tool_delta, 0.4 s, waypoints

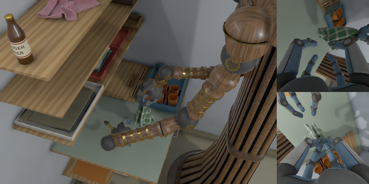R 10 1303 1113, -43 90 3, 2 -2 100, 2, tips 0 -11 180, 9 -1 176, 3 11 180, -14 2 180. L -68 1406 988, 35 61 71, -9 -73 67, 60, tips 0 40 179, 40 0 179, 0 -40 179, -40 0 179. Base. Camera 1594, -1 74 68, 100 2 0

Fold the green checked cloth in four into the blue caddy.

R500500500500500500498t500525483i472501479m497465475r534497476 L492508503499500486517t500511500i511500500m500489500r490500500 B500500500
